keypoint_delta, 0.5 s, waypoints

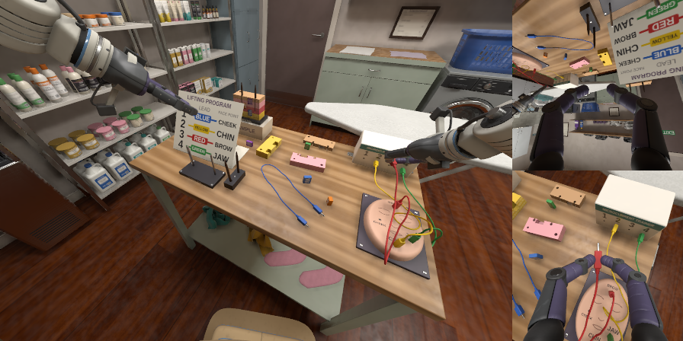R 377 306 364, 4 77 64, 99 5 -13, 6, tips 0 -11 146, 0 12 146. L -156 167 387, 56 70 45, -63 0 78, 27, tips 0 22 146, 0 -21 147. Base. Camera 460, 0 69 73, 100 0 0

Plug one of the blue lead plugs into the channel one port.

R539538555555523460539520448t500524486i500465479 L499500500498500504504500497i500499500 B500500500
